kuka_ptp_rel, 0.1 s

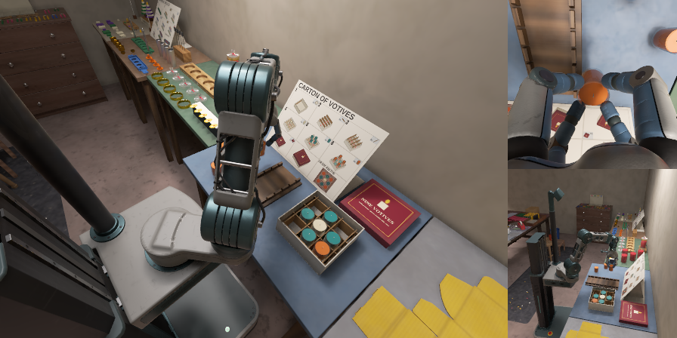R joints 49 -86 18 95 0 66 -4, 485 112 149, 0 0 -100, 75 66 0, 40, tips 0 -29 157, 31 0 157, 0 30 157, -28 0 157. Torso joints 542. Base. Camera 18 -337 694, 48 49 -73, 74 -67 4

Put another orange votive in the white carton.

PTP_REL {A1 2.06, A2 0.80, A3 -1.12, A4 1.50, A5 0.01, A6 -0.38, A7 -2.87}
GRIP(24.8)
